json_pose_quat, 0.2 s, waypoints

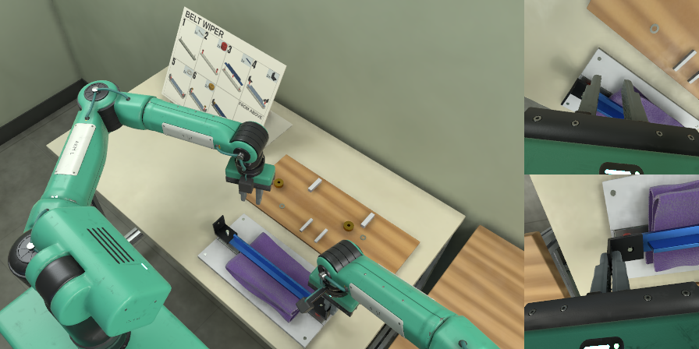R 451 -174 73, 1 -1 -100, -2 100 -1, 4. L 534 148 113, -1 0 -100, 44 -90 -1, 29. Base. Camera 20 -370 1131, 45 42 -79, 67 -74 -1
{"right": {"position": [0.451, -0.174, 0.073], "rotation": [0.003, -0.009, 1.000, -0.005], "gripper": 0.004}, "left": {"position": [0.534, 0.148, 0.113], "rotation": [0.002, -0.974, -0.227, 0.004], "gripper": 0.029}, "base": [0.000, 0.000, 0.000]}

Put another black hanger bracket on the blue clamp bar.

{"right": {"position": [0.451, -0.174, 0.064], "rotation": [0.000, -0.009, 1.000, -0.001], "gripper": 0.000}, "left": {"position": [0.582, 0.128, 0.107], "rotation": [0.000, -0.939, -0.344, -0.001]}}
